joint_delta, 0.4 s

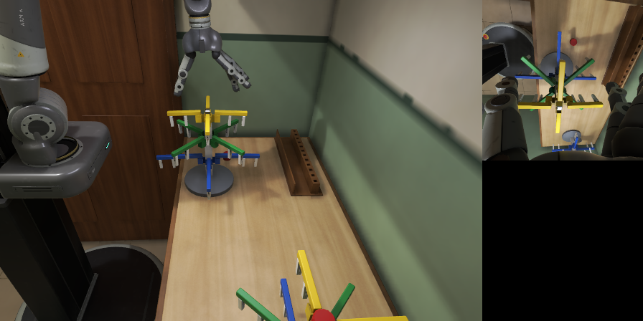R joints -23 2 4 108 -26 78 4, 472 192 319, 8 -2 -100, 100 5 8, 152, tips 0 -92 177, 30 124 157, 0 90 179, -30 123 159. Torso joints 724. Base. Camera 512 -699 675, 7 81 -58, 100 -6 4

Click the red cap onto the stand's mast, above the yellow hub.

R483537510456460536562476t500516499i500501499m500482499r500502498 B500500500
